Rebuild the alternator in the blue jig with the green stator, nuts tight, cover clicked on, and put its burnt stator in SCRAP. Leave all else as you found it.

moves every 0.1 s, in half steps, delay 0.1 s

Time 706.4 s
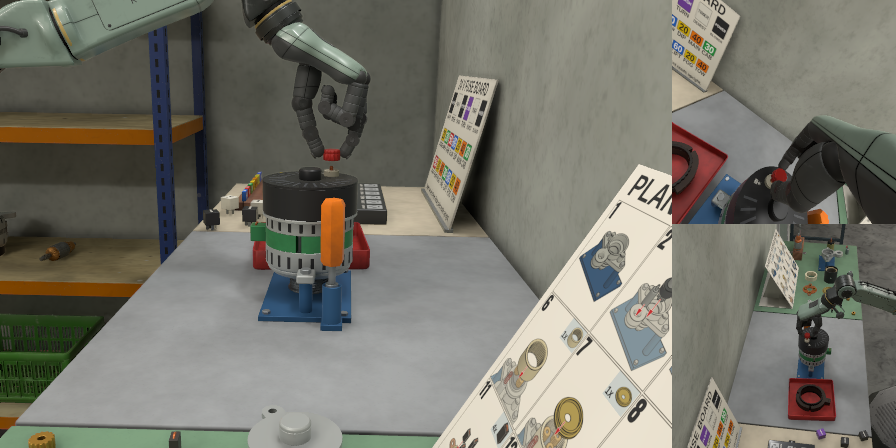C514 R499526473500600500600500498009t519537648i521575650m508554575r487551567e388493453

hold
hold
Rt502506498
hold
hold
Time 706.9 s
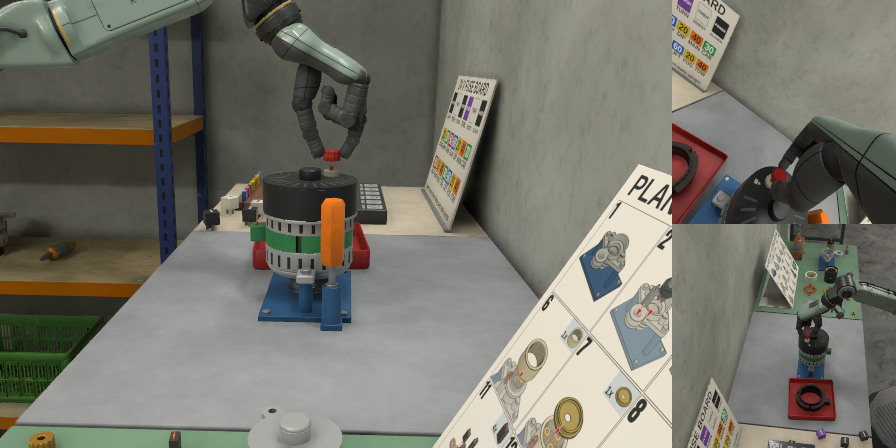C514 R499527473500600500600500497009t519537648i521575650m508554575r487551567e388493453

R500506500
R498510500
R498512500
R498510500
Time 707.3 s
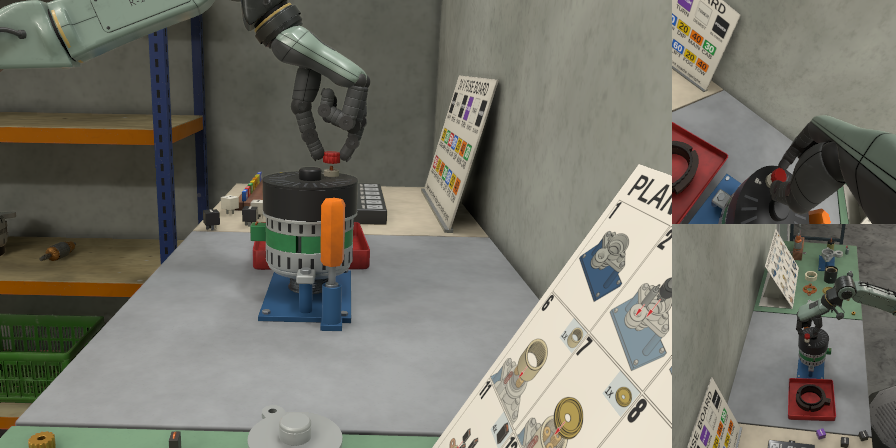C514 R499528473500600500600500498009t520536648i521575650m508554575r487551567e387493453

R498508500
R500506500
hold
hold
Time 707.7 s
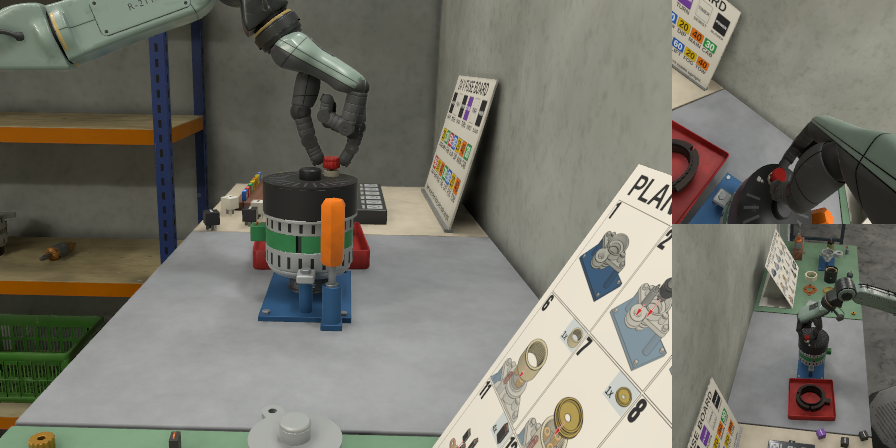C514 R499529473500600500600500498009t521537648i521575650m508554575r487551567e387493453

R498502500500510500500t500508498i501491497m500500501
R500502500500524500500t500514497i502486496r500500501
R500502502500544502500t501516496i503483495
R498502502500560502500
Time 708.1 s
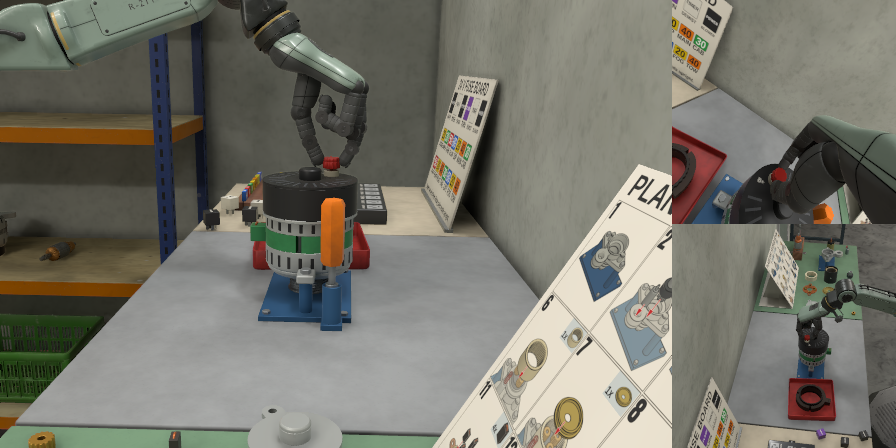C514 R499529473501600500599500489008t520537648i521574650m508554576r487551567e387493454

R500502500500568500500i502483494r500500499
R500502500500572500500
R500502500498574502500t503516495m500500499
R500502500498576502500
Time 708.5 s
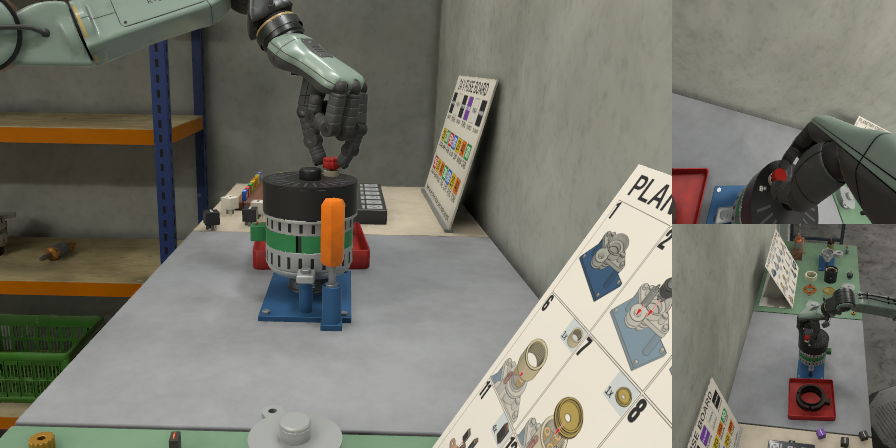C514 R499529473501600501582500443008t519537648i521574650m508554576r487551567e392491459

R500502500500578502500
R500502500500578502500
R500502500500576502500
R500502500500576502500
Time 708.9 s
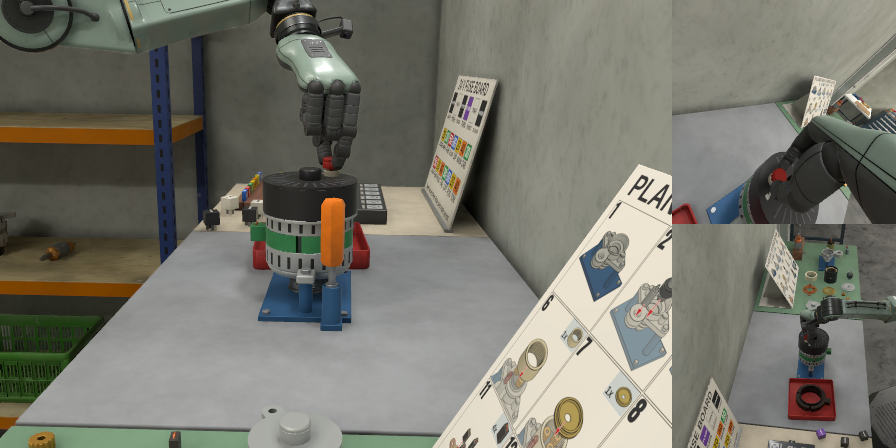C514 R499530473500600501537500407008t520537648i521574650m508554575r487551567e405483467

R500498500500556502500
R500494500500526500500
R502494500500506500500
R500494500
